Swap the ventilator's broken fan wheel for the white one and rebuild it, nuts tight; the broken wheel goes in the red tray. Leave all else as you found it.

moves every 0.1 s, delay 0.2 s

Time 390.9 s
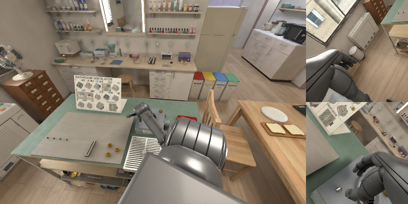C542 R476656379501600501479499598037t512514605i520564606m506564605r492534555l481534549e530630301 L380586174500600500589500455081t513510603i518411604m503410605r489410602l476412586e450567111 E438542

R451506467499474501500
R453510467499474501500
R454516467500474501500
R455521468500475501500
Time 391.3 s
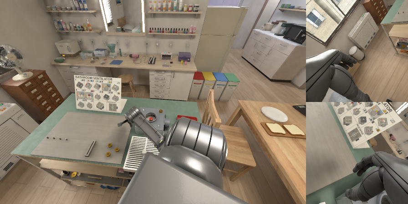C542 R459658368500600500452500588037t512514605i520564606m506564605r492534555l481534549e528630301 L380586174500600500589500455081t513510603i518411604m503410605r489410602l476412586e450567111 E438542

R455524469500475501500
R455526469499475501500
R457526470499475501500
R460524473500477501500
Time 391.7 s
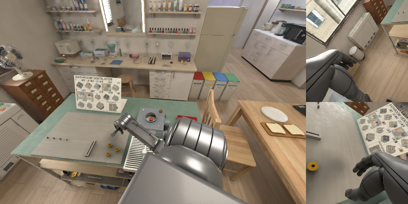C542 R442666356500600500427500568037t512514605i520564606m506564605r492534555l481534549e523630302 L380586174500600500589500455081t513510603i518411604m503410605r489410602l476412586e450567111 E438542

R465521476500480501500
R473517481500484500500
R481512486500488500500
R490507492
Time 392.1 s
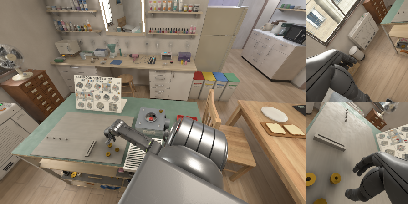C542 R430673347500600500413500549037t512514605i520564606m506564605r492534555l481534549e518629304 L380586174500600500589500455081t513510603i518411604m503410605r489410602l476412586e450567111 E438542

hold
R499501499
hold
R501500500
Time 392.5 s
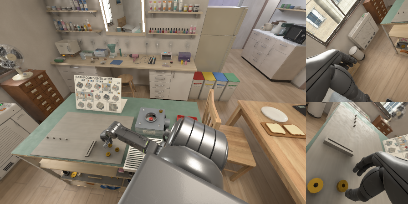C542 R427675345500600500410500544037t512514605i520564606m506564605r492534555l481534549e516629304 L380586174500600500589500455081t513510603i518411604m503410605r489410602l476412586e450567111 E438542

hold
R502504500
R502511499499500501500
R502519499
R502523499
R502524499
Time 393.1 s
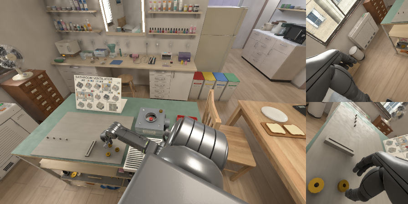C542 R427676345500600500410500544037t512514605i520564606m506564605r492534555l481534549e516629304 L380586174500600500589500455081t513510603i518411604m503410605r489410602l476412586e450567111 E438542

R502522499
R502517500
hold
hold
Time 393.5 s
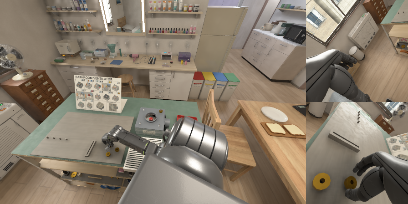C542 R428684345500600499410500544037t512514605i520564606m506564605r492534555l481534549e515629303 L380586174500600500589500455081t513510603i518411604m503410605r489410602l476412586e450567111 E438542

hold
hold
Rt500504500i500495500m500497500l501499501
Rt500506500i500493500m500495500
Rt500506500i500493500m500495500
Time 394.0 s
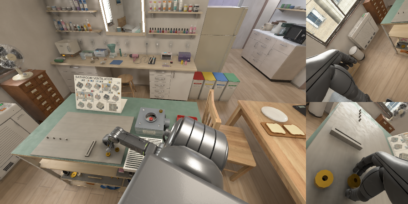C542 R428686345500600500410500544037t512514605i520564606m506564605r492534555l481534549e515629303 L380586174500600500589500455081t513510603i518411604m503410605r489410602l476412586e450567111 E438542

Rt500506500i500493500m500495500
Rt500505500i500493500m500495500
Rt500503500m500495500
Rt500500499i500498499m500494500
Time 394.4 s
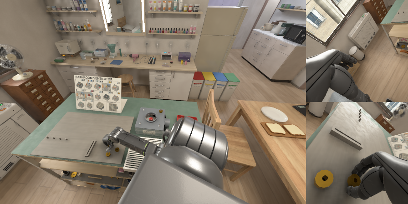C542 R428686345500600500410500544025t512520605i520557606m506559605r492534556l482533550e515629303 L380586174500600500589500455081t513510603i518411604m503410605r489410602l476412586e450567111 E438542

Rt501509498i499493498m500497499
R501500500t502521494i499489497m499494497r500500498l500500498
Rt503526492i498488496m499492496
R501498500t503524492i498487496r500500497l501500498
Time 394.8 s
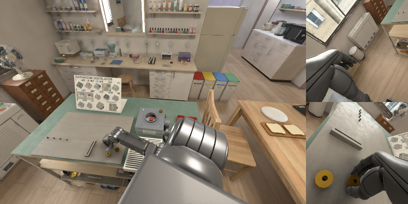C542 R428686345500600500410500544021t512520605i520554606m506555606r492534556l482533550e515629303 L380586174500600500589500455081t513510603i518411604m503410605r489410602l476412586e450567111 E438542

R501492500i498486495m500491496l501500498
R502485501r500500498
R507476504500499500500r500500498l500500498
R514469508500498500500
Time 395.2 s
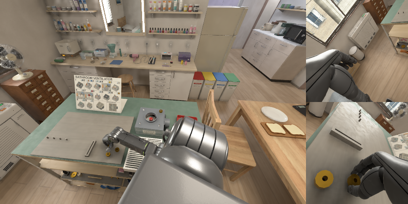C542 R428685345500600500410500544019t512522604i520554606m505555605r492534553l483533548e515629303 L380586174500600500589500455081t513510603i518411604m503410605r489410602l476412586e450567111 E438542

R527465516500496500500r500500498l500500498
R538464524500494500500t504525491i497485495m499490496r500500498
R548464529500492500500t505528489i497483494m499489495r500500498l500501498
R552464532500492500500t505531487i496482493m499487494r500501498
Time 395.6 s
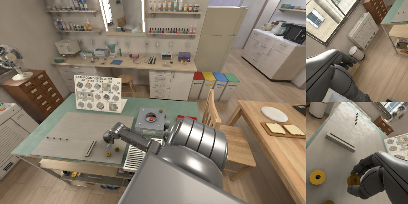C542 R431677347500600500410500543019t512522605i521554606m505555605r492534551l482533546e520628306 L381586174500600500589500454081t513510603i518411604m503410605r489410602l476412586e450567111 E438542

R555464533500492500500
R556465534500492500500i496481493m500488495l500501499
R557471535499491500500r500501499e543474522
R558477536499491500500e539474518
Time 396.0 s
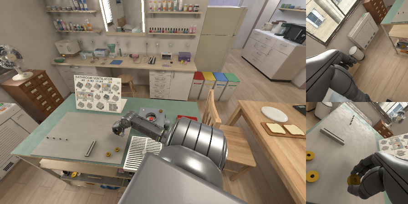C542 R447665357500600500406499535018t512523604i520554606m504554605r492535548l482534544e534623314 L380586174500600500589500454081t513510603i518411604m503410605r489410602l476412586e450567111 E438542

R555484534500492500500
R550490531500493500500
R540494524500495499500
R529496518500496499500
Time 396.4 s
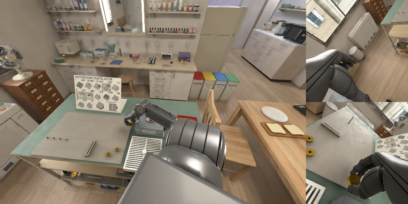C542 R465657368499600500403499526018t512523604i522554606m505554605r492535548l482534543e548615320 L380586174500600500589500454081t513510603i518411604m503410605r489410602l476412586e450567111 E438542

R517497510
R509498505t505523492i496484494m500492496r499501499l500501499
Rt505522493m500492497
hold
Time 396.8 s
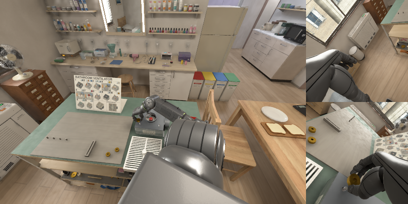C542 R475656375500600500402500521018t512523604i522554606m505554605r492535548l482534543e553610322 L380586174500600500589500455081t513510603i518411604m503410605r489410602l476412586e449567111 E438542

Ri497485494
hold
R501503500
R501509501
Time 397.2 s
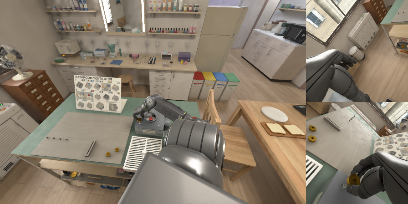C542 R476655376500600500402500520019t513522605i521553606m506554605r491536547l482535542e553610323 L380586174500600500589500455081t513510603i518411604m503410605r489410602l476412586e450567111 E438542

R501514501
R501515501
R501513500
R501510499
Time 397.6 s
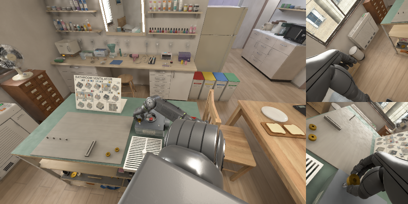C542 R476659376500600500402500520019t513522605i521554606m506554605r491536547l482535542e552611322 L380586174500600500589500455081t513510603i518411604m503410605r489410602l476412586e449567111 E438542

R501507499
R501506500
R501505500
hold
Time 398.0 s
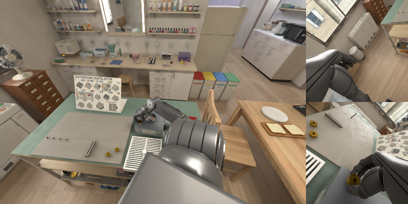C542 R476662376500600500402500520019t513522605i521554606m506554605r491536547l482535542e552612322 L380586174500600500589500455081t513510603i518411604m503410605r489410602l476412586e449567111 E438542

hold
hold
Rt502524492i497485495m500494498
hold
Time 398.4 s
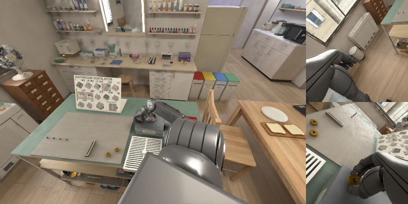C542 R476663376500600500402500520019t513522605i521553606m506554605r491536547l482535542e551612321 L380586174500600500589500455081t513510603i518411604m503410605r489410602l476412586e449567111 E438542

hold
R501501500
R501502500
R500504500
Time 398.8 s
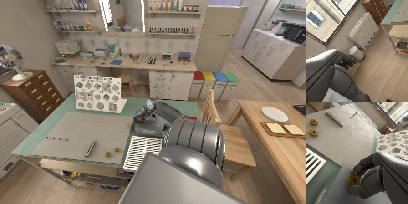C542 R476663376500600500402500520019t512522605i521554606m506554605r491536547l482535542e551612321 L380586174500600500589500455081t513510603i518411604m503410605r489410602l476412586e449567111 E438542

R500504499500502500500
R500503500500508501500
R501502500500517500500t504525491m499492497
R501501500500533500500e498518475
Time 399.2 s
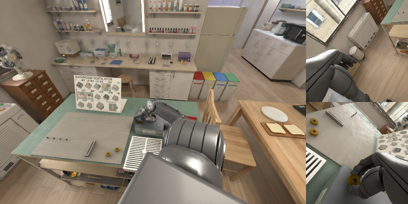C542 R476664376500600500402500521019t512522605i521554606m506554605r491536547l482535542e551613321 L380586174500600500589500455081t513510603i518411604m503410605r489410602l476412586e449567111 E438542

R500501500500548500500t505527489i497483494m499491496
R500501500501559500500t505530488i497482493m500489496
R501500500501561500500t506531487i496481492m500489495
R501500500501546500500
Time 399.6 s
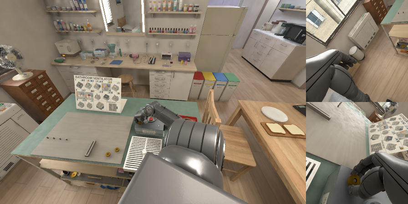C542 R477665376500600499413501549019t512522605i521553606m505554605r491536547l482535542e550617315 L380586174500600500589500455081t513510603i518411604m503410605r489410602l476412586e449567111 E438542

hold
R501500500501511500500
hold
Rt506528489i500483494m499491496
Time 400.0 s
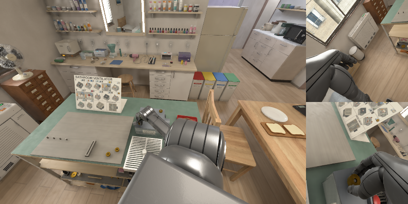C542 R477665376500600500450500587019t511522605i518554606m506554605r491536547l482535542e542626304 L380586174500600500589500455081t513510603i518411604m503410605r489410602l476412586e450567112 E438542

Rt505523492i500486495m500493497
Rt502512497i499493498m500497499
R501499499t499500500i498500500m501500500
R503499500t499499500i498501500m500501500
R506499502t499499500i499501500m500501500
R507499507t500498500i499501500m500502500
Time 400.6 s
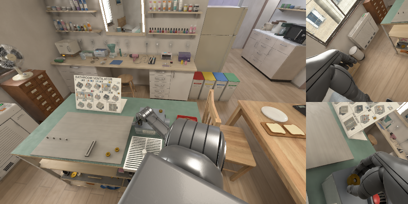C542 R477665376500600500453500588022t512521605i519555606m505555605r491536547l482535542e541627302 L380586174500600500589500455081t513510603i518411604m503410605r489410602l476412586e450567111 E438542

R506499514t500497500i499502500m500502500
R500499514t500495500i500507499m500506500r500499503l500499503
R492499506i501506499
R486500497i502503499r500498506l501498505
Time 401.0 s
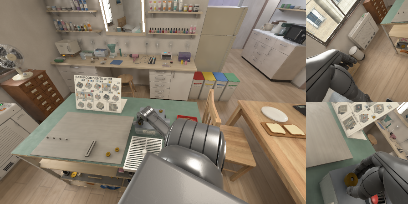C542 R478665378500600500453500588026t512518605i518557606m506557605r491536547l482535542e541626304 L380586174500600500589500455081t513510603i518411604m503410605r489410602l476412586e450567111 E438542

R481500492t502503499r500500503l501498503
R483500489t504506499r500500503l501498503
R491499485t505508499r500500502l500499502
R499499482t505509499
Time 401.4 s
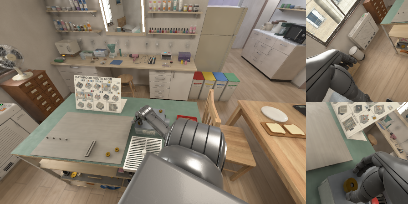C542 R475665378500600500453500588039t509510605i519562605m505562605r491534552l482533547e538627305 L380586174500600500589500455081t513510603i518411604m503410605r489410602l476412586e449567111 E438542

R507500480t501504500r500500502l500500501
R513500485t499500500
R518500496t499498501r500500501l500501501
R522500505r500499501
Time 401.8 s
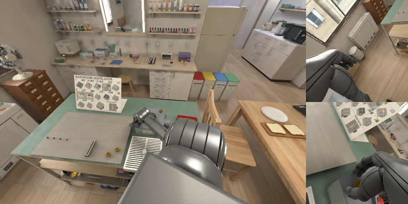C542 R474664372500600501453499588031t514518604i520562605m505562605r491534554l482532549e540628300 L380586174500600500589500455081t513510603i518411604m503410605r489410602l476412586e450567111 E438542

R525500510
R522501513m498492499
R513501515m498491499l501500500
R502500517i499493500m499496499
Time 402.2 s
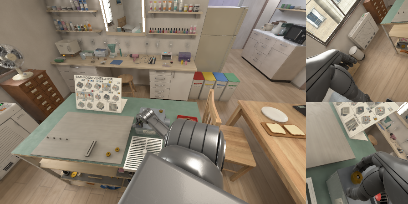C542 R480664374499600501453499588038t513516605i521567606m506567606r491534556l482533550e545626300 L381586174500600500589500455081t513510603i518411604m503410605r489410602l476412586e450567111 E438542

R493500518i499493500m501500500
R486499514i500498500m501502500
R483500504
R482500496i500501500
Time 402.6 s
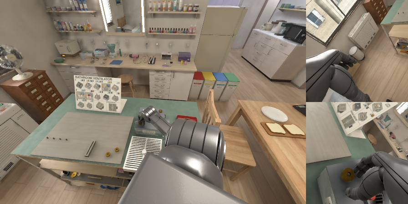C542 R479665379500600500453500588032t513516605i520561606m505561605r491534556l482533550e541626305 L380586174500600500589500455081t513510603i518411604m503410605r489410602l476412586e449567111 E438542

R480499491t501502500i500501500
R483499488t505505500
R490499485t507508500
R499500482t506509499
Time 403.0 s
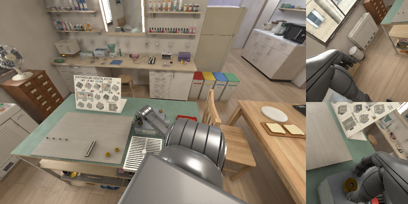C542 R475665379500600500453500588038t507511605i520561605m506562605r491534556l482533550e538627305 L380586174500600500589500455081t513510603i518411604m503410605r489410602l476412586e449567111 E438542

R506501480t503504499
R513500485t499500500
R518499496t498498500
R522500505
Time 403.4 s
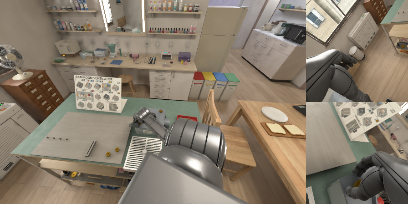C542 R473665373500600500453500588030t514519604i520562605m506562605r491534556l482533550e539628301 L380586174500600500589500455081t513510603i518411604m503410605r489410602l476412586e450567111 E438542

R526500510
R523501513m498492499
R513500515m498491499
R500500512i498493499m499496499
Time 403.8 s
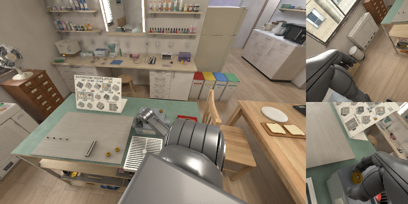C542 R480664374499600501453499588037t512517604i521567606m506567606r491534556l482533550e545626300 L380586174500600500589500455081t513510603i518411604m503410605r489410602l476412586e450567111 E438542

R488500504i499493499m500501500
R484500498i500498499
R488500496i500501500
hold
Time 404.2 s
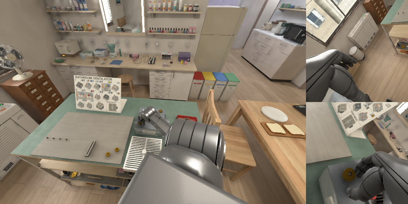C542 R479665377500600500453500588031t512517604i520561605m505561605r491534556l482533550e542626303 L380586174500600500589500455081t513510603i518411604m503410605r489410602l476412586e449567111 E438542

hold
hold
hold
R501500507
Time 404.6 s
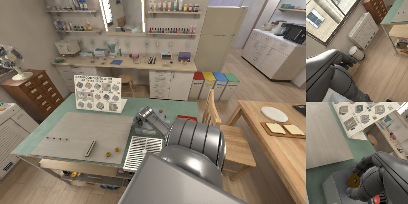C542 R477665376500600500453500588032t512517604i520562605m505562605r491534556l482533550e541627303 L380586174500600500589500455081t513510603i518411604m503410605r489410602l476412586e450567111 E438542

R500500512499500500500
R491499509
R484499500
R486499490t500504500
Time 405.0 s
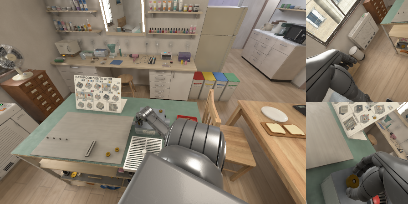C542 R477665378500600500453500588033t512516604i520562605m505562605r491534556l482533550e540626304 L380586174500600500589500455081t513510603i518411604m503410605r489410602l476412586e450567111 E438542

R493499483t503507500
R502499480t503507500
R509500481t501502500
R515500490
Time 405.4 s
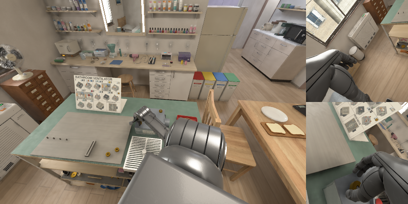C542 R473665376500600500453500588034t512515604i520562605m505562605r491534556l482533550e538627304 L380586174500600500589500455081t513510603i518411604m503410605r489410602l476412586e450567111 E438542

R520500501t500499500
R524501508
R526501512m499493499
R518501514m499491498
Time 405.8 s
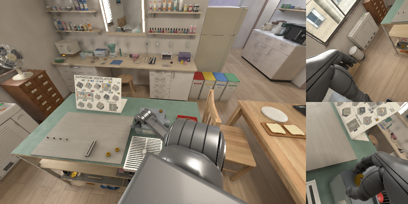C542 R477664372500600500453500588036t513517604i520562605m506569606r491534556l482533550e543627300 L380586174500600500589500455081t513510603i518411604m503410605r489410602l476412586e450567111 E438542

R507500516i499493500m500492498
R496500518i499492500m500499500
R489499517
R485500509i500499500m500502501
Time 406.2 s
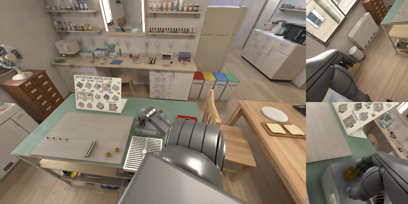C542 R481665376500600499453500588033t513517604i520565605m505560604r491534556l482533550e545626302 L380586174500600500589500454081t513510603i518411604m503410605r489410602l476412586e450567111 E438542

R483500499i500501500
R481499493m500501500
R481499490
R486499486t507505500i500501500
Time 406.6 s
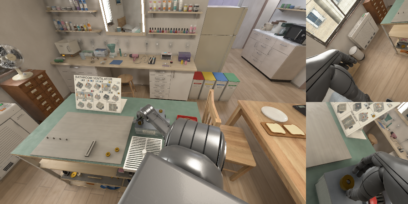C542 R477665379500600499453501588035t508514604i520561605m505561605r491534556l482533550e539626305 L380586174500600500589500455081t513510603i518411604m503410605r489410602l476412586e450567111 E438542

R494500483t507508500
R502500481t505508500
R510500481t500502500
R516500490t499499500
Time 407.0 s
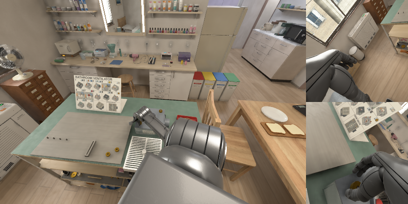C542 R473665375500600500453500588032t514517604i520562605m505562605r491534556l482533550e539628302 L380586174500600500589500455081t513510603i518411604m503410605r489410602l476412586e450567111 E438542

R520499501t498498500
R524500509
R526501512m498493499
R518501514m498491499
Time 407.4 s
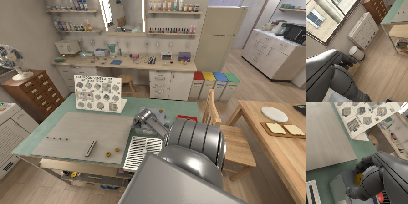C542 R476665372500600500453500588035t513517604i520562605m507568606r491534556l482533550e542627300 L380586174500600500589500455081t513510603i518411604m503410605r489410602l476412586e450567111 E438542

R507501516i498494499m499493498
R497500518i498492499m500499500
R489499517m501501500
R485500509i500499500m501502501
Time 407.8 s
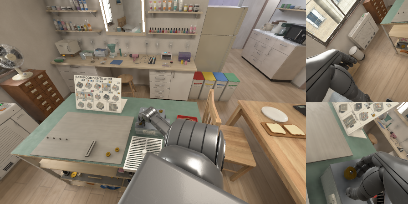C542 R481665377500600499453500588032t513517604i520563605m505560605r491534556l482533550e543626303 L380586174500600500589500455081t513510603i518411604m503410605r489410602l476412586e449567111 E438542

R483500499i501501500
R481499493m500501500
R481499490
R486499486t507505500
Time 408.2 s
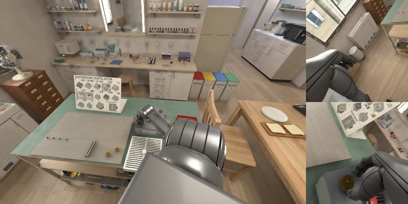C542 R477665380500600499453501588034t509515604i520561605m506562605r491534556l482533550e540626306 L380586174500600500589500455081t513510603i518411604m503410605r489410602l476412586e450567111 E438542

R494500483t508508500
R502500480t506508499
R509500481t501502500
R516500490t498499500
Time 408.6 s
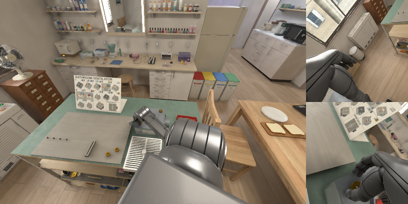C542 R472665376500600500453500588033t513516604i520562605m505562605r491534556l482533550e538627304 L380586174500600500589500455081t513510603i518411604m503410605r489410602l476412586e450567111 E438542

R521499501
R524500509
R526501512m498493499
R518501514i499499500m498491498
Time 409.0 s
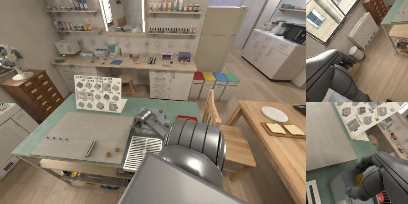C542 R477665372500600500453500588035t513517604i520562605m507569606r491534556l482533550e543627301 L380586174500600500589500455081t513510603i518411604m503410605r489410602l476412586e450567112 E438542

R507501514i498494500m499492499
R494500508i498492500m500499500
R484499500i498494500m500501501
R485499496i500499500m500502500
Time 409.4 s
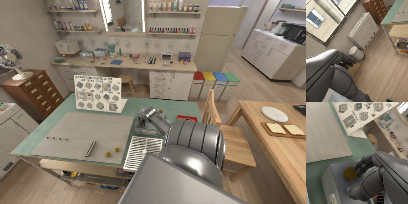C542 R481665376500600499453500588033t513517604i521565605m505560605r491534556l482533550e545626302 L380586174500600500589500454081t513510603i518411604m503410605r489410602l476412586e450567111 E438542

Ri500501500
hold
R501500500
Ri500501500
